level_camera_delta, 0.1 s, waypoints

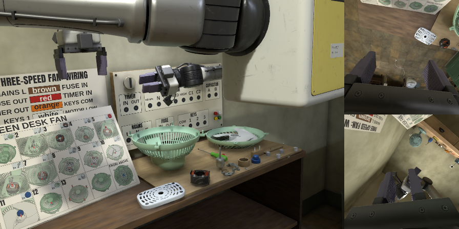R -97 86 955, -93 5 -36, 29 69 -66, 28. L -231 29 748, 0 100 0, 78 0 62, 94. Base. Camera 431, -1 20 98, 100 6 0

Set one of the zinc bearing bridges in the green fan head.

R545522438539461524500 L500500500 B500500500
